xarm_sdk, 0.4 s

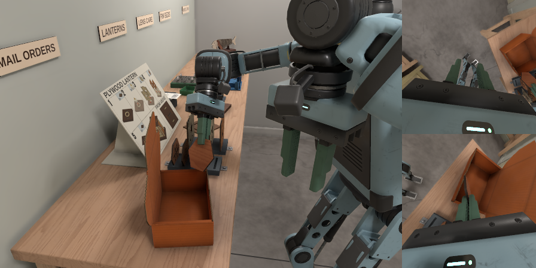R 466 -19 176, 16 55 -82, 76 46 46, 4. L 379 362 317, 0 1 -100, 50 -87 -1, 36. Base. Camera 563 674 549, -12 -89 -45, -99 14 -1
right.set_servo_cartesian([466.1, -19.4, 176.2, 150.6, -20.0, 132.1])
right.set_gripper_position(29)
left.set_servo_cartesian([379.3, 361.6, 317.1, -179.3, -0.1, 30.0])
left.set_gripper_position(278)
base.move(0.0, 0.0, 0.0)

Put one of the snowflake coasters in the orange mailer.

right.set_servo_cartesian([516.0, 47.6, 151.5, 138.1, -13.7, 158.3])
right.set_gripper_position(2)
left.set_servo_cartesian([379.3, 361.7, 317.0, -179.4, -0.1, 30.0])
